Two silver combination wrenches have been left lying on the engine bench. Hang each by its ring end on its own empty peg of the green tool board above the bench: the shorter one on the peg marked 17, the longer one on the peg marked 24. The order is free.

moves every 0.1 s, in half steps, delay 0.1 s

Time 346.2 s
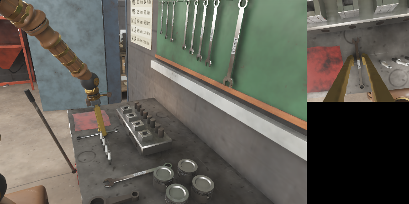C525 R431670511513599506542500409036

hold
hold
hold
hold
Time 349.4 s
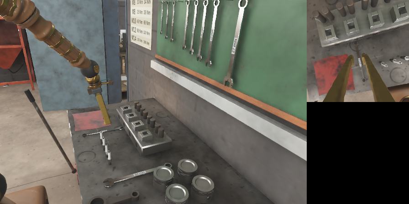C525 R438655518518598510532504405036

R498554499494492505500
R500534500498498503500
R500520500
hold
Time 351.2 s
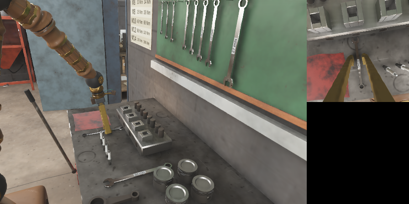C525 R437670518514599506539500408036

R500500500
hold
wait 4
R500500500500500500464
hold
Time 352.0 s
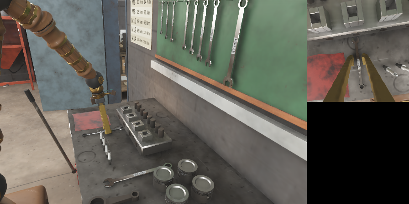C525 R437670518514599506539500408036

R500502500
hold
hold
hold
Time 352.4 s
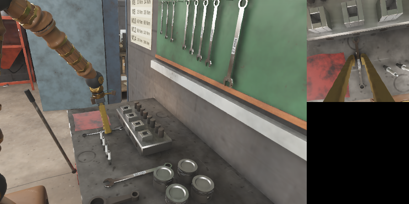C525 R437670518514599506539500408023

hold
hold
R501500498
hold
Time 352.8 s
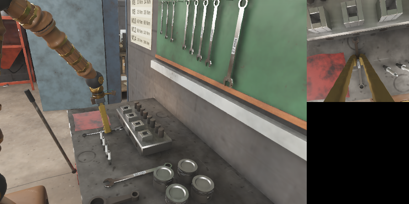C525 R437670518514599506539500408012

R498494499
R497486498501500498500
R494466498505500496500
R492450497508498496500
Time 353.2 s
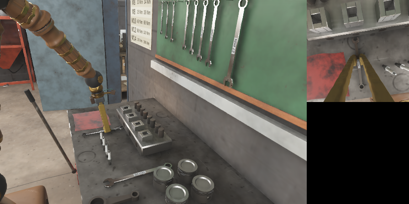C525 R436669517515599507539500408012

R490432497511498495500
R491422499512500494500
R494416498513504492500
R497418498514508491500
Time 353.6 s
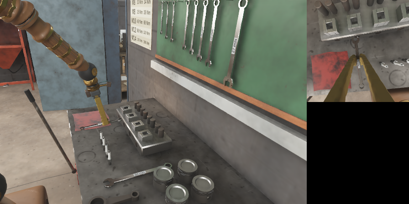C525 R435654517519597515540506408012

R500418500514516491500
R503418502517524490500
R506422505519530491500
R508428506520532492500
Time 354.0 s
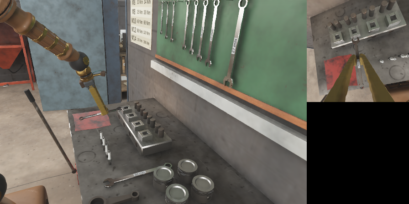C525 R435637517529593523527515405012

R511434505519532494500
R511434505521532495500
R513436507521532495500
R516436509524532495500
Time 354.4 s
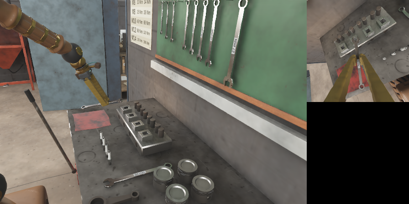C525 R437622518538588528505529404012

R519438508524530495500
R520436510524530498500
R522438511524530498500
R522440511524530498500
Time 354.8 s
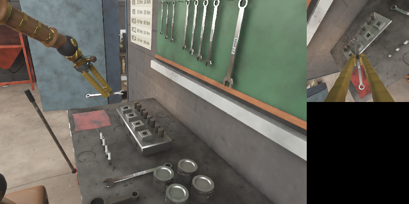C525 R441609520547582533484545412012

R523442512527528497500
R525442513528528498500
R528442513527528500500
R528444513527528500500
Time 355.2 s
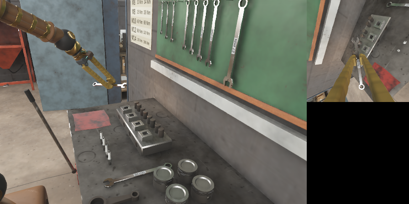C525 R446597523555575537466560428012

R529446514527528500500
R531444515527526500500
R531446515529526501500
R531448515530526500500
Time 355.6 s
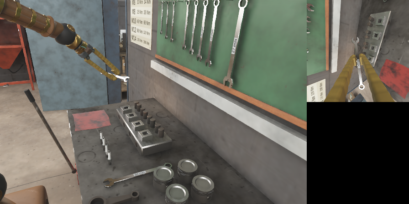C525 R452586526561569539454571446012

R533448516530526500500
R534448517530524502500
R535450516530524502500
R537450517530524502500
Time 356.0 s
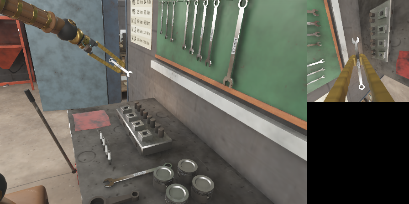C525 R459575529567562541445579472012

R539450518533524502500
R539452518533522502500
R540452517533520502500
R541452518532520503500
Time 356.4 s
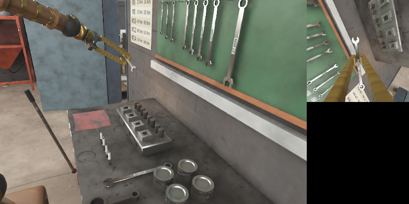C525 R467565533573554543440580501012

R540454519532520503500
R542454521533520502500
R542456521535520503500
R542456521535518503500
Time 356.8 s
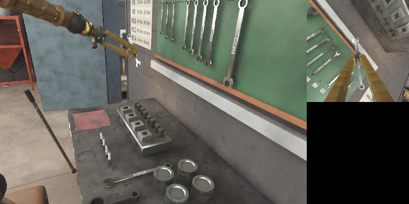C525 R477555538578546543439573532012

R545456520535518503500
R546458521535518503500
R546458521535516503500
R546458521536516504500
